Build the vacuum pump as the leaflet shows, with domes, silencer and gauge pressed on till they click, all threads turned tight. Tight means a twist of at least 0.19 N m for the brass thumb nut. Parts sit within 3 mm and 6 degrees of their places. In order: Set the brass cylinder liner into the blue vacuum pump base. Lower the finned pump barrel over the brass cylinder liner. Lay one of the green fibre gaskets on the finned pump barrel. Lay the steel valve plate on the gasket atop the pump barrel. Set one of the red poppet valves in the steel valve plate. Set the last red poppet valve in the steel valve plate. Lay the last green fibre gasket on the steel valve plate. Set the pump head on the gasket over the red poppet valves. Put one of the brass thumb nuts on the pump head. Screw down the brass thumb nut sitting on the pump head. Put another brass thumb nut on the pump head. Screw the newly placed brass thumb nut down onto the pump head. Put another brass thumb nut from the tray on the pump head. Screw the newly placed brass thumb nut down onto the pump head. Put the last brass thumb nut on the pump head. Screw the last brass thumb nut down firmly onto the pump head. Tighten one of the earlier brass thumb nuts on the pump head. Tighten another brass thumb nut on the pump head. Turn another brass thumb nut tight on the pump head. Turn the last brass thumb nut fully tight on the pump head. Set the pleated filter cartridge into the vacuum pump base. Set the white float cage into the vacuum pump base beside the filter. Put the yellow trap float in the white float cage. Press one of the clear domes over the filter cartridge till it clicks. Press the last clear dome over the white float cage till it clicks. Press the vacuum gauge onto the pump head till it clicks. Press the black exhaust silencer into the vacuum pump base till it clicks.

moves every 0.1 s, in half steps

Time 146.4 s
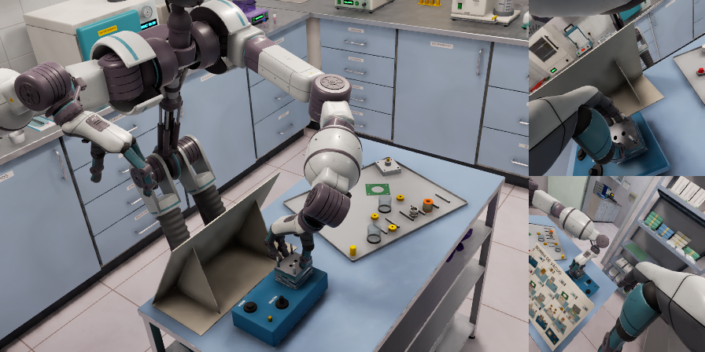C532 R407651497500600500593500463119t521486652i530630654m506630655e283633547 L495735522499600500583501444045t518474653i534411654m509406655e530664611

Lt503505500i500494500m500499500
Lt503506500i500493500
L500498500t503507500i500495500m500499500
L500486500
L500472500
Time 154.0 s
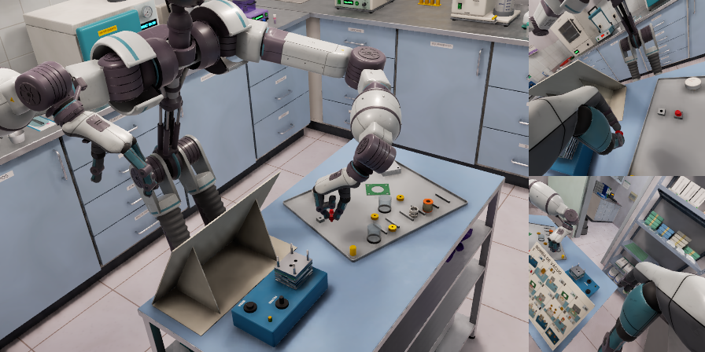C532 R407651497500600500593500463119t521486652i530630654m506630655e283633547 L525735566498600501598502479000t521456653i524428655m509445581e564665667

L483460401500524498500e464480381
L473464402500524498500e458482383
L462466405500524498500e452480386
L452466409498524498500e445478390
L440472416498524500500e439482396
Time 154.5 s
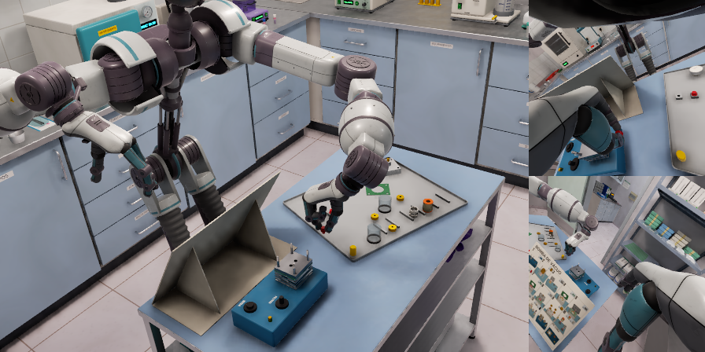C532 R407651497500600500593500463119t521486652i530630654m506630655e283633547 L515725540498600501590502457000t521456653i524428655m509445581e551660635

L431474421500522500500e433484401
L425478425500522498500e428484407
L423486429498522498500e426488413
L430508439498518500500e429498425
L443530452500514500500
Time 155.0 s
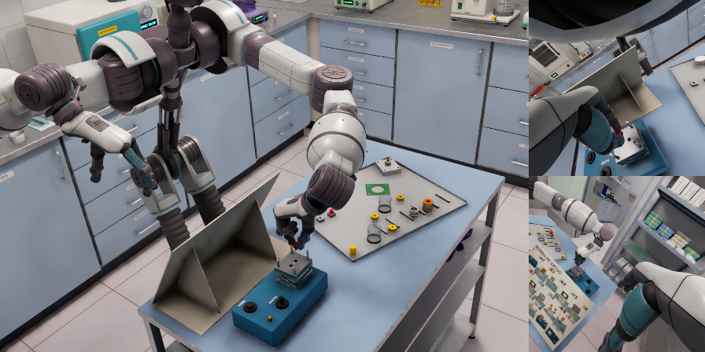C532 R407651497500600500593500463119t521486652i530630654m506630655e283633547 L496723521498600502581503441000t521455653i524428655m509445581e532657611

L468542474
L489540491498504498500
L502526500
L502514502
hold
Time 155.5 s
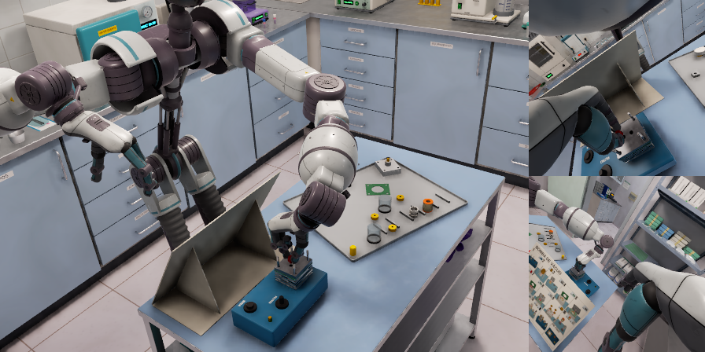C532 R407651497500600500593500463119t521486652i530630654m506630655e283633547 L493731519499600501579502438000t521455653i524428655m509445581e525661606

L500504500
hold
hold
hold
hold
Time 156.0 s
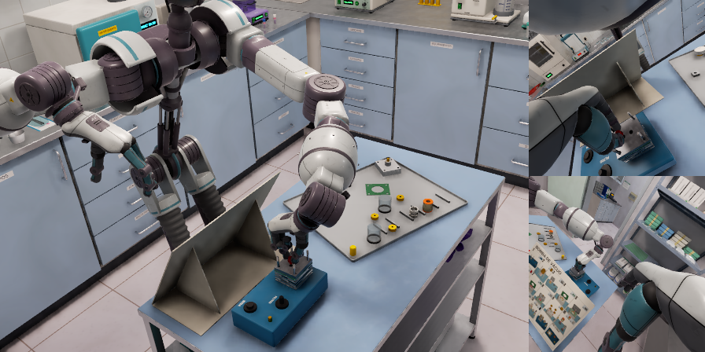C532 R407651497500600500593500463119t521486652i530630654m506630655e283633547 L493731519499600501579502439000t521455653i524428655m509445581e525661606

L500504500
L500508502
L500512502
L502510500
L500510500
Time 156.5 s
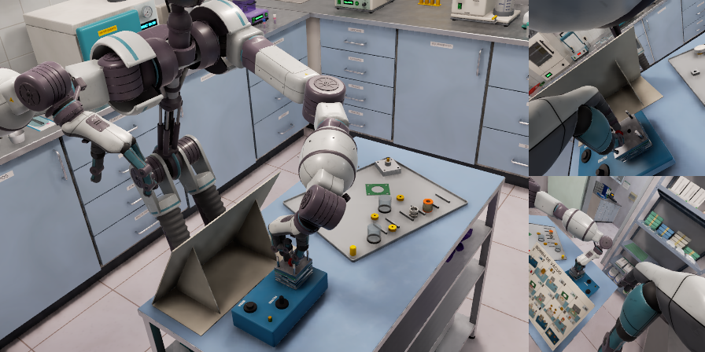C532 R407651497500600500593500463119t521486652i530630654m506630655e283633547 L494733519499600501579502439000t521455653i524428655m509445581e525663606

L500510500
hold
hold
hold
L500500500500498500500t500497499i500503499
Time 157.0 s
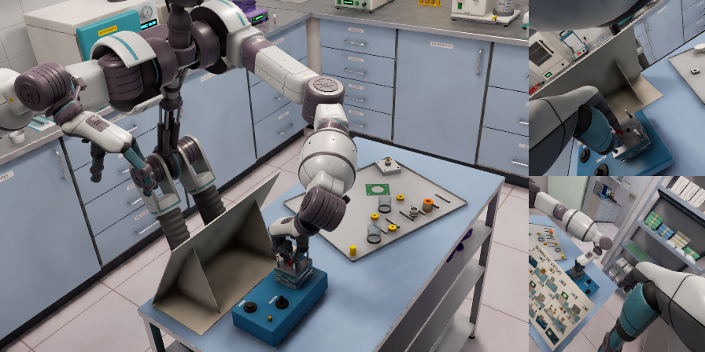C532 R407651497500600500593500463119t521486652i530630654m506630655e283633547 L493734519499600501579502439000t521455653i524428655m509445581e525663606

Lt500499500i500501500
Lt500501500i500499500
hold
Lt500501500i500499500
Lt500501500i500499500
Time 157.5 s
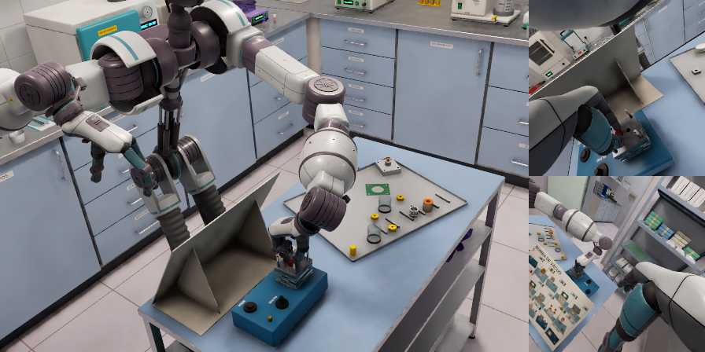C532 R407651497500600500593500463119t521486652i530630654m506630655e283633547 L493734519499600501579502439001t521457653i524426655m509445581e525663606

Lt500505500i499495500m500500501
L500498500m500499504
L500478500m500499505e506482498
L502454502m500501508
L513434515500496500500
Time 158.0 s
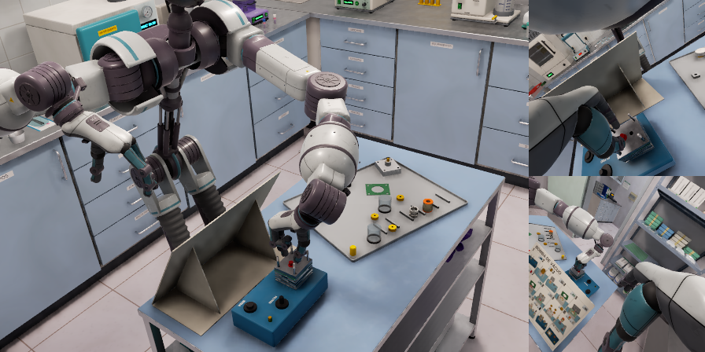C532 R407651497501600500593500463119t521486652i530630654m506630655e283633547 L494728520499600501580501440008t521462653i523421655m509445588e526660607

L524434536500492500500m500501505
L544466559500486500500m500500503e572486567
L559502576500480500500e580502588
L564524587502478502500m500500502e581518600
L562528588502478502500e575520605
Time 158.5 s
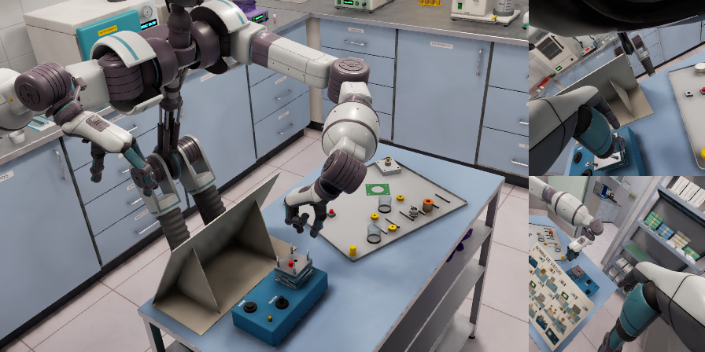C532 R407651497501600500593500463119t521486652i530630654m506630655e283633548 L507724538500600501588501453008t521462653i523421655m509446593e545658626

L558530588500478502500e567520607
L552530590500478500500e559518610
L544536593502478500500e551520610
L540538595500478502500e544518611
L538536595500478502500
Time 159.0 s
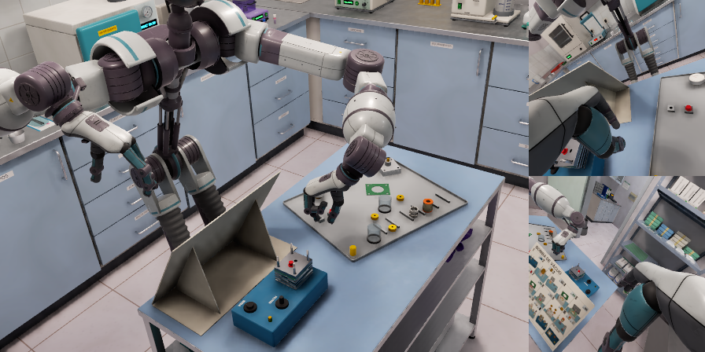C532 R407651497501600500593499463119t521486652i530630654m506630655e283633548 L520733563500600500596500472008t521462653i523421655m509446593e561663656

L533540597502478500500
L527542596500478500500e524516614
L522540596500478500500e518510614
L517540597500480502500e512510613
L513544599500480502500e506510613
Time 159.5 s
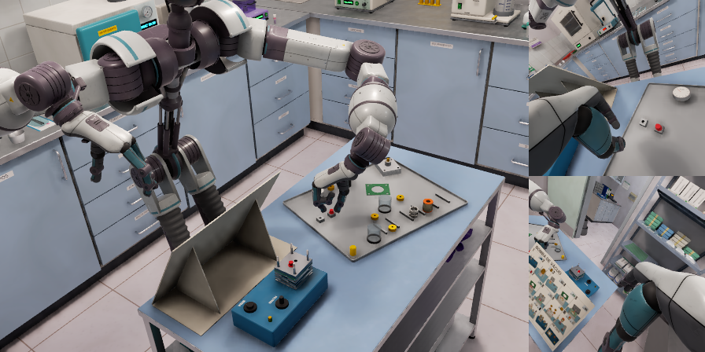C532 R407651497501600500593500463119t521486652i530630654m506630655e283633548 L526744589500600500600500492008t521462653i523421655m509446593e567667687

L512542595500480500500
L508536587500482500500
L505530567500486500500
L505524544502490502500
L503512520
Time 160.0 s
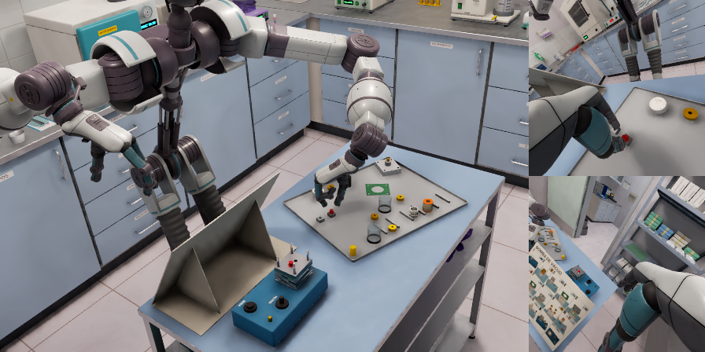C532 R407651497501600500593500463119t521486652i530630654m506630655e283633548 L528752608500600500600500506008t521462653i523421655m509446593e566669710

L500506504500500500500
hold
hold
L502512498
L504526498
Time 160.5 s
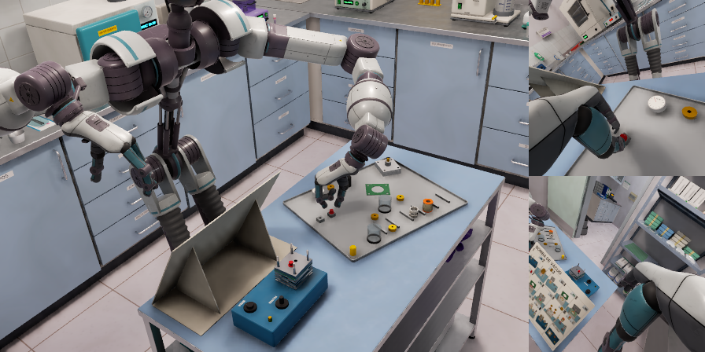C532 R407651497501600500593500463119t521486652i530630654m506630655e283633547 L528755607500600500600500505008t521462653i523421655m509446593e565669711

L502530498e499508490
L500524498e501504492
L500514500
hold
hold
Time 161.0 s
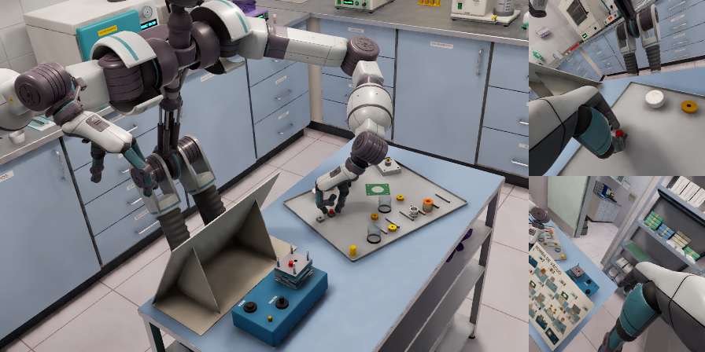C532 R407651497500600500593500463119t521486652i530630654m506630655e283633547 L528759607500600500600500505008t521462653i523421655m509446593e565671710

hold
Lt500498500i500503500
Lt500494500i501506500
Li501506500
Lt500495500i501507500
Lt500495500i501506500
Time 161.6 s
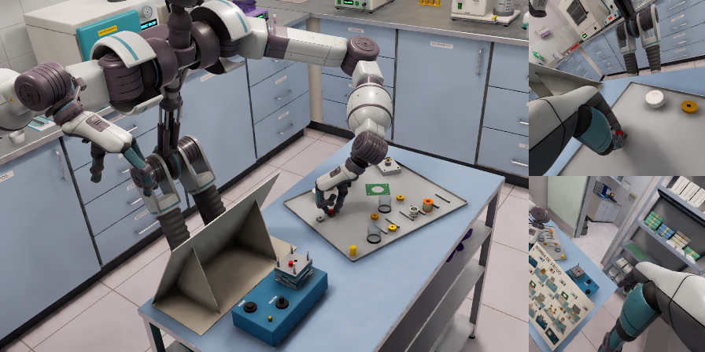C532 R407651497500600500593500463119t521486652i530630654m506630655e283633547 L528759607500600500600500505000t521457654i524427656m509446593e565671710

Lt500498499i500503499
Lt501494498i501505498m500500497
Li501506497m500501496
Lt501492498i501507498
Lm500500496
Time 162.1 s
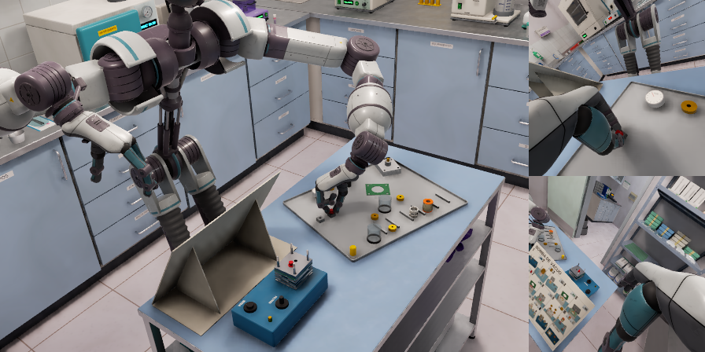C532 R407651497500600500593500463119t521486652i530630654m506630655e283633547 L528759607500600500600500505000t521456653i524428655m509446590e565671710

L500496500m500500496
L500478498
L501456490502502500500i501508498m500500496
L498442466502508500500
L494440437500514500500m500500496e509482434
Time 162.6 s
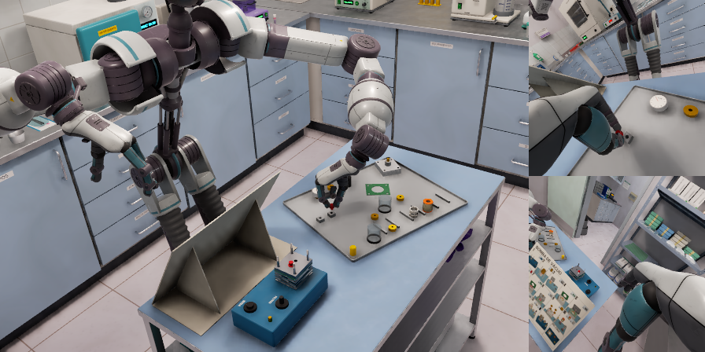C532 R407651497500600500593500463119t521486652i530630654m506630655e283633547 L528751604500600500600500503000t521456653i524428656m509446584e566668707

L494448417500518500500e506484408
L492458405500520500500m500499498e501490392
L489464401502520500500e496494385
L485464403500522500500e490492383
L480462404500522500500e484488385
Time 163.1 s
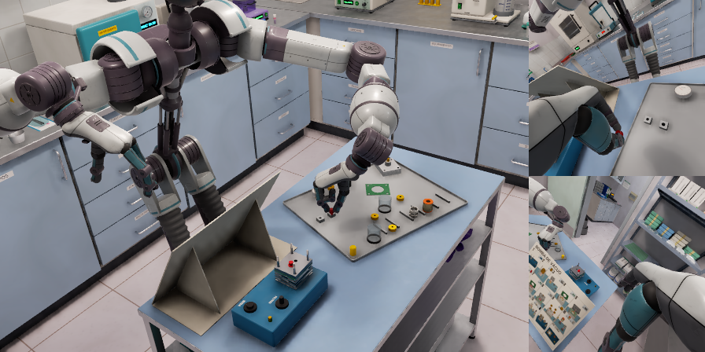C532 R407651497500600500593500463119t521486652i530630654m506630655e283633547 L526739579499600500599501484000t521456653i524428656m509445581e566665679

L474464406500522500500e478488386
L470462406500522498500e472486388
L464464407500522498500e465484389
L460466409498522500500e459482391
L456468411498522500500e453482393
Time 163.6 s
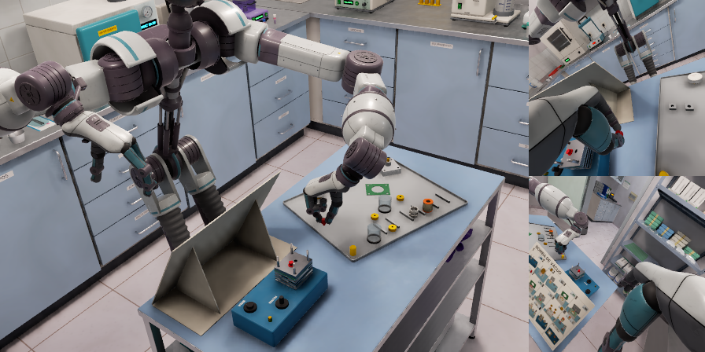C532 R407651497500600500593500463119t521486652i530630654m506630655e283633547 L517729554499600501593501464000t521456653i524428656m509445581e558662648

L452470413498522498500e447482394
L448472414500524498500e439482396
L444474416500524500500e433482399
L439480420498522500500e430484405
L447502430498518498500
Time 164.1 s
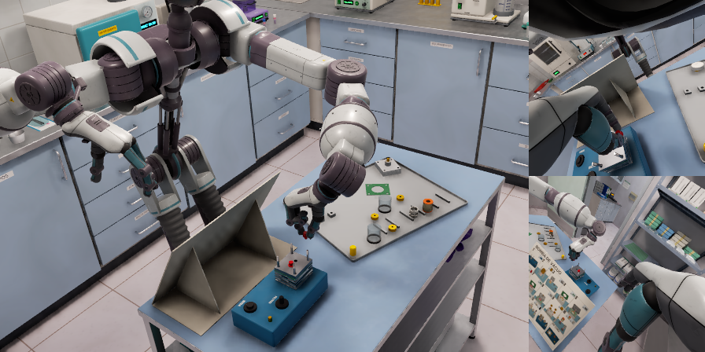C532 R407651497500600500593500463119t521486652i530630654m506630655e283633547 L503722531498600501583502445000t521456653i524428656m509445581e541657620

L458528445498514498500
L476542470
L493540491
L502526502
L502514502500502500500
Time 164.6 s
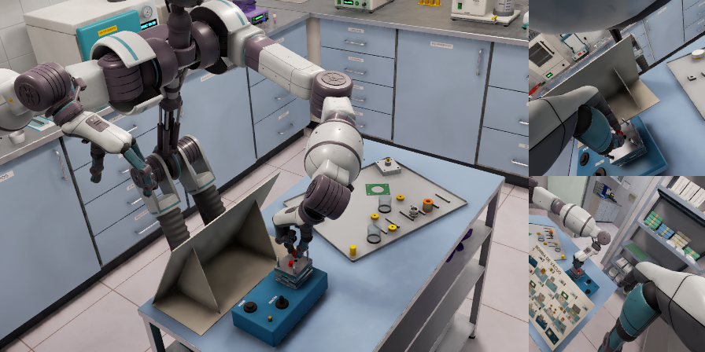C532 R407651497500600500593500463119t521486652i530630654m506630655e283633547 L497730523499600500580501440000t521456653i524428656m509445581e531662611

L502504500
L500504500
L500502500
hold
hold
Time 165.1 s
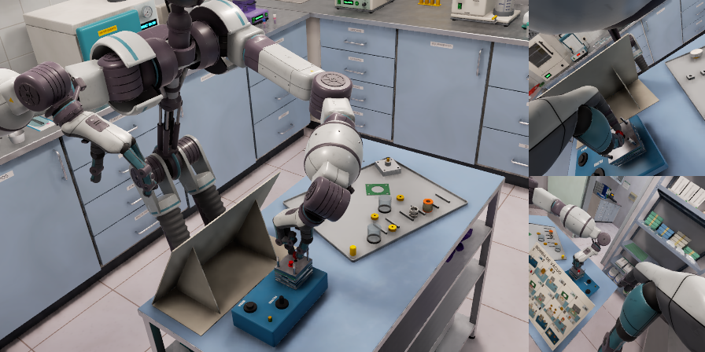C532 R407651497501600500593500463119t521486652i530630654m506630655e283633547 L497731523499600501579501439000t521456653i524428656m509445581e530662611

hold
hold
L498502500
L498506500
L498510502e502498500
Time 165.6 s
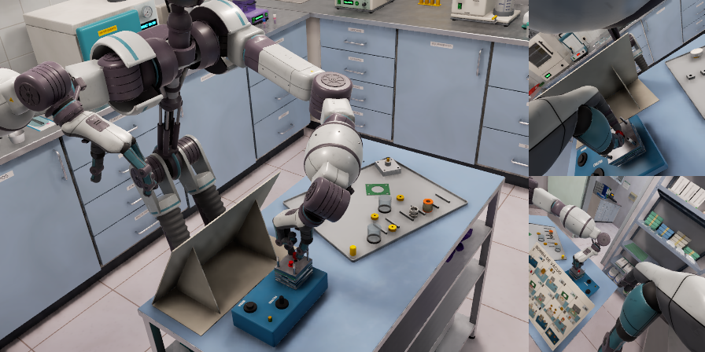C532 R407651497500600500593500463119t521486652i530630654m506630655e283633547 L496732524499600501579501439000t521456653i524428656m509445581e530662611

L498512502
L500512500
L500512500
L500508500
hold
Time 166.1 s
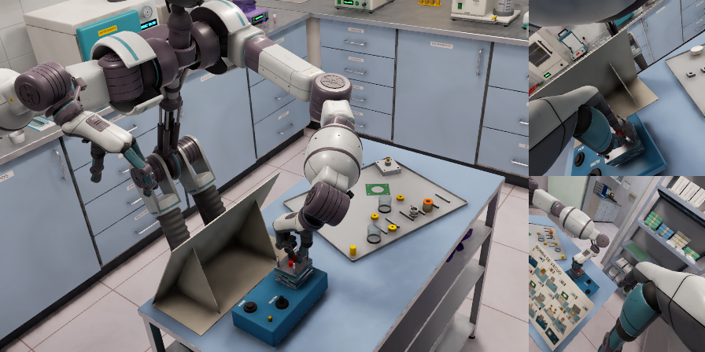C532 R407651497500600500593500463119t521486652i530630654m506630655e283633547 L496734524499600501579501439000t521456653i524428656m509445581e530663611

hold
Lt501495499i501506498
L500500500500498498500t500498500i500502500
Lt500501500i500499500
hold
Li500499500
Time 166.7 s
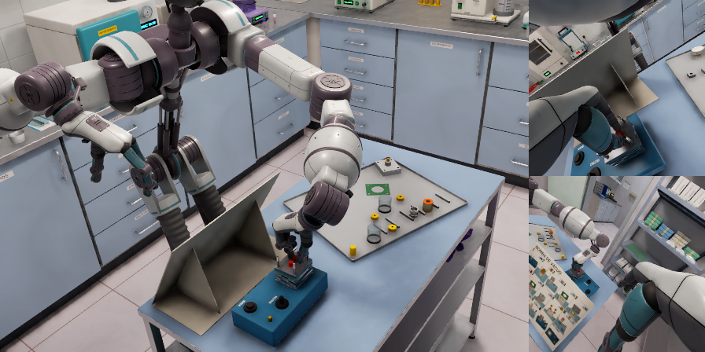C532 R407651497500600500593500463119t521486652i530630654m506630655e283633547 L496734524500600501580500440001t521457654i524427656m509445581e530663611

Lt500501500i500499500
Lt500503500i499497500
L500496500t500505500i499494499m500500503
L500476500i500496499m500502505
L500456500t501501500m500503506
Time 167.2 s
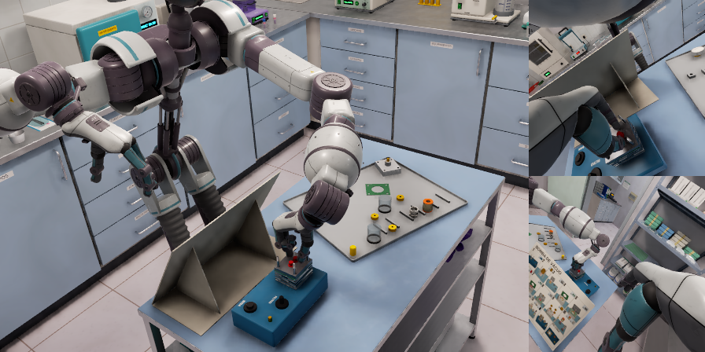C532 R407651497500600500593500463119t521486652i530630654m506630655e283633547 L496732524500600501580500439007t521462654i523422655m509446584e531662611

L500448500m500502505
L500458500m500500503e506476500
L500476500m500500503e504482500
Lm500500503
Lm500499503
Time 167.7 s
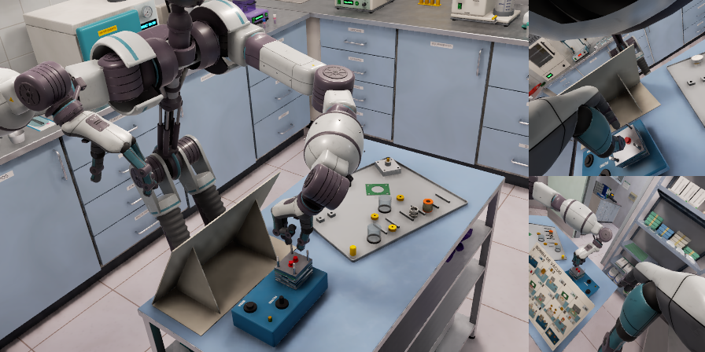C532 R407651497500600500593500463119t521486652i530630654m506630655e283633547 L496723524500600500580500439006t521461653i524422655m509448590e532657611

hold
hold
Lt500506501i500493502m499500506
Lt499521503i499476503m498495526
Lt500539501i502462501m498471551
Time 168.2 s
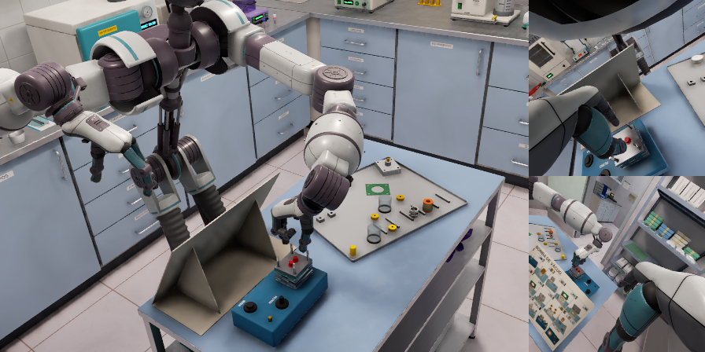C532 R407651497500600500593500463119t521486652i530630654m506630655e283633547 L496723524500600501580500439027t521474656i523406658m507446609e532657611

L500500500t500544497i506459497m499432554
Lt501533495i506472496m502436534
Li508485497m502456510
Lt500507499m502479501
Lm501490500
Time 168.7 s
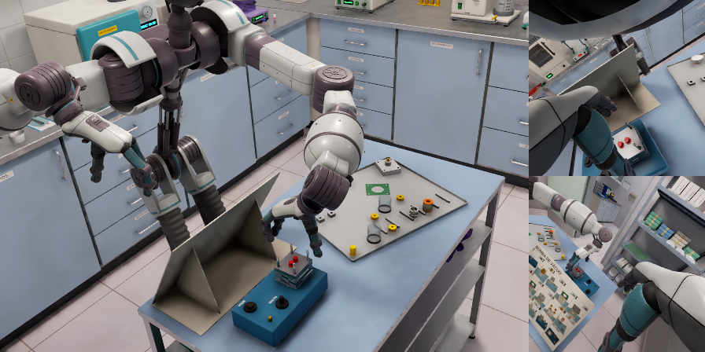C532 R407651497500600500593500463119t521486652i530630654m506630655e283633547 L496723524500600501580500439119t521514652i533371654m509373655e532657611

hold
hold
L509494515500492500500t500493502i500502501m500501500
L520488533500484500500t500490502i500506501m500505500
L534490552498474502500t500488501i500509500m500508500
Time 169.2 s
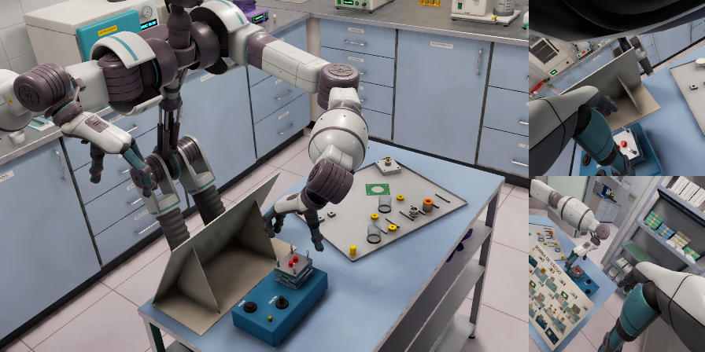C532 R407651497501600500593500463119t521486652i530630654m506630655e283633547 L499722528500600500584500446111t521506654i533376655m509373655e537657616

L544496565498468502500t500488500i500510500m500510500e572506589
L549504572500464502500t500491499i500509499m500511500e571506599
L547508571500462500500t500491500i500510500m500511500e567508603
L545518571502462502500t500491500i500510500m500511500e561514604
L545516571502462502500t500489500i500511500m500511500
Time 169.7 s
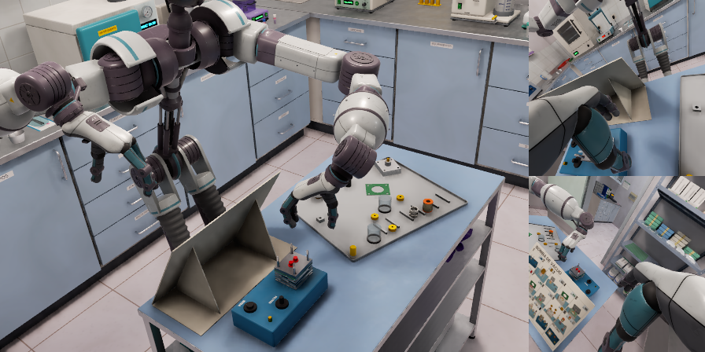C532 R407651497501600500593500463119t521486652i530630654m506630655e283633548 L511724547500600500598500478079t521491653i533392655m509390655e555660642

L545514571500462502500t500489500i500511500m500511500
L545516571500464502500t500490500i500511500m500511500e541508609
L547516571500464500500t500498500i500505500m500506500e535504609
L545516571500464500500t500499500i500504500m500505500e529504610
L545516571500462502500t500498500m500504500e522504612
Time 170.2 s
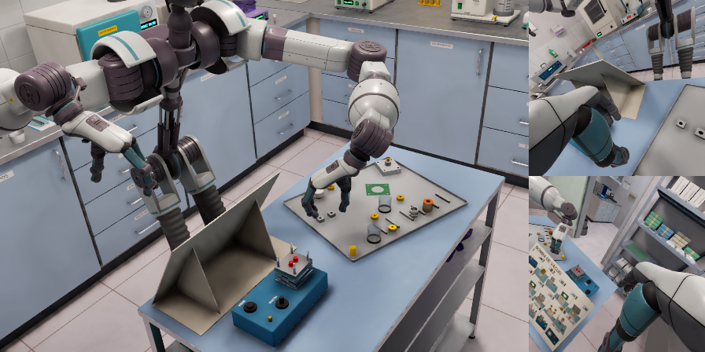C532 R407651497501600500593499463119t521486652i530630654m506630655e283633548 L524728567500600500599500513058t521482653i533404655m509402655e566662672

L545516571500462502500e516500611
L545516571500464500500t501489499i500506500m500505499e513498609
L545518571500464500500t500499500i500501500m500501500e507498607
L545518571500464500500e501498606
L545514569500464500500e497494606
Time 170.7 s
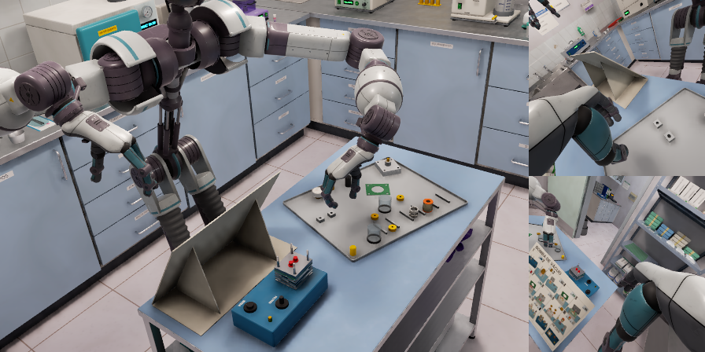C532 R407651497501600500593499463119t521486652i530630654m506630655e283633548 L536733586501600500589500546051t522478653i533406655m509406654e568661701

L545516571500462500500m500499500e493492604
L545518571500462502500e489488603
L545516571500464500500
L545518571500464500500
L545516571500464500500
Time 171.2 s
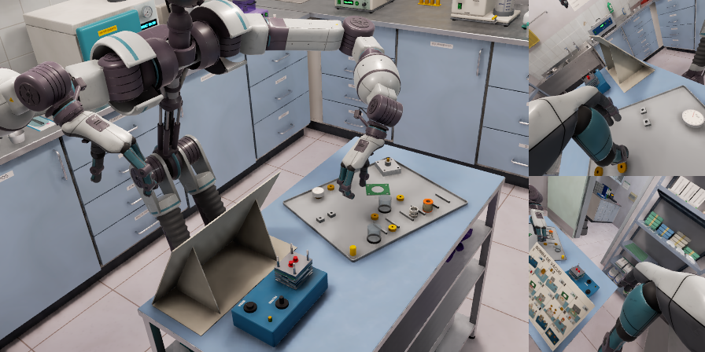C532 R407651497501600500593500463119t521486652i530630654m506630655e283633548 L549737605500600500567500574053t521479653i533406655m509405654e565658729

L545516571500462500500
L543516571500462500500
L545516571500464500500e471476578
L545516569498464498500
L545516569498464498500
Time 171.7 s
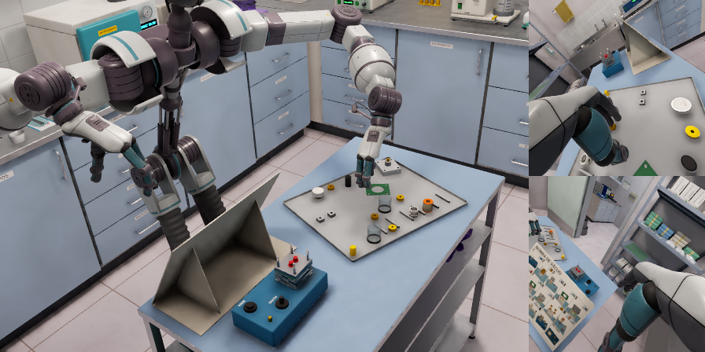C532 R407651497501600500593500463119t521486652i530630654m506630655e283633548 L561742624501600500537500593053t521479653i533406655m509405654e556653751

L543522571500464500500
L545526569500464500500
L538542559500468500500
L529558546500476500500
L516558525500486498500
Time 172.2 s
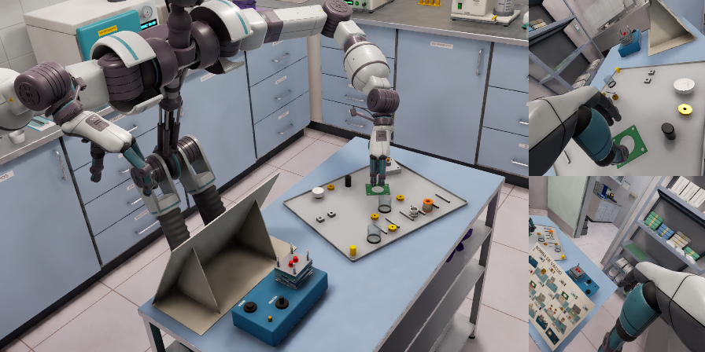C532 R407651497501600500593500463119t521486652i530630654m506630655e283633548 L571753640500600500510500599053t521479653i533406655m509405654e549651765

L508546507
L502524498
hold
hold
hold
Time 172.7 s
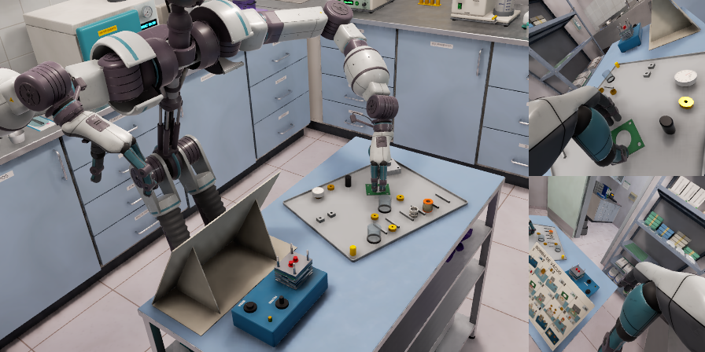C532 R407651497501600500593500463119t521486652i530630654m506630655e283633547 L571757640501600500509500600053t521479653i533406655m509405654e549653764

L502510500500502502500
L502520498
L502524498
L502520500
hold
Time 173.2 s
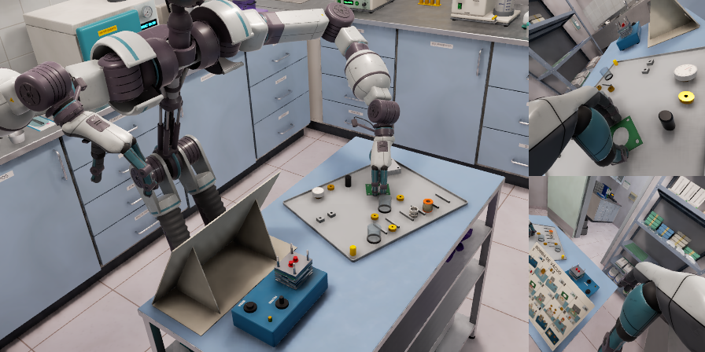C532 R407651497500600500593500463119t521486652i530630654m506630655e283633547 L572762640500600500510500599053t521479653i533406655m509405654e550655762

hold
L498502500
hold
hold
L498504500t500499500
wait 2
Lt501499500
Li501500500
Lt501496500i500503500m500503500
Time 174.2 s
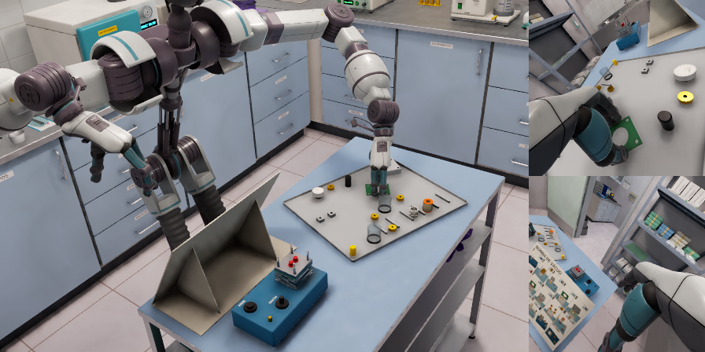C532 R407651497500600500593500463119t521486652i530630654m506630655e283633547 L571762640500600500510500599053t521479653i534406655m509405654e550655762

Lt501495500i500505500m500505500
Li500505500
L500504500500498500500t501495500i500505500m500499500
Lt501500500i500505500m500499500
L500504500500500500500i500505500
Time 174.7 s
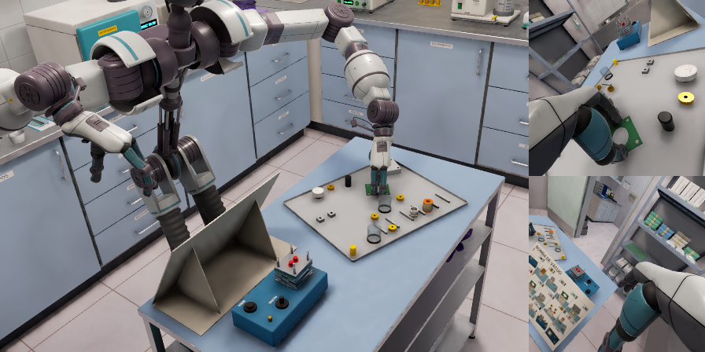C532 R407651497500600500593500463119t521486652i530630654m506630655e283633547 L571762640500600500509500600047t521477653i534412655m509408655e550655762

Li500506500
Lt500496500i500501500m500501500
Lt501492499i500502499m500503499
Lt501489499i499503499m500504499
hold
L500492500e502490498
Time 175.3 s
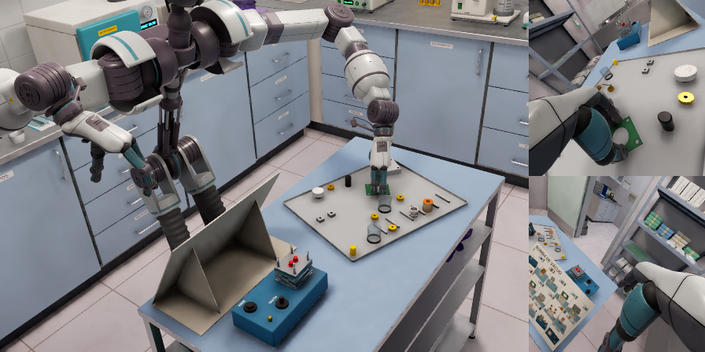C532 R407651497501600500593500463119t521486652i530630654m506630655e283633547 L571762640500600500509500600046t521477653i534412655m509409654e550655762

L498468498500502500500
L493442483500508500500
L476430466500518500500
L466432446500528500500
L458450435500534500500
